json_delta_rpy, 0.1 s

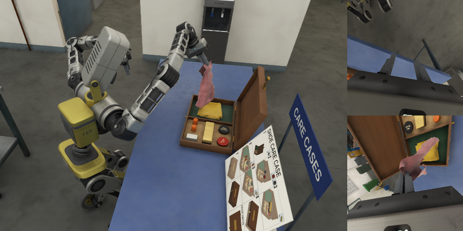R 579 -180 336, 37 -47 -80, -46 66 -60, 2. L 364 245 163, 16 -11 -98, 57 82 0, 50. Base. Camera -337 -977 1037, 50 56 -66, 77 -64 3

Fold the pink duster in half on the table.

{"right": {"position": {"x": -2.5, "y": 7.8, "z": 1.1}, "rotation": {"roll": 2.7, "pitch": -0.2, "yaw": -1.3}, "grip": 0.00}}
